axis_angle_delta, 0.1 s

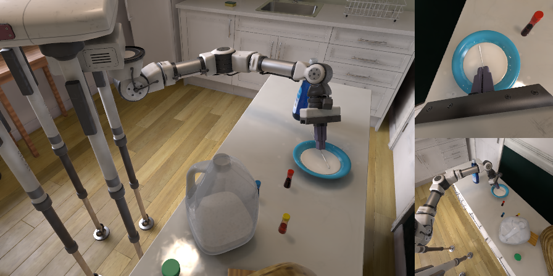R 811 -328 69, -4 -53 -85, -100 9 -1, 1. Camera 335 -873 623, 15 76 -63, 98 -21 -1

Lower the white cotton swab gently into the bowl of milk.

position: 0.1 0.0 -0.7; gripper: 0.0
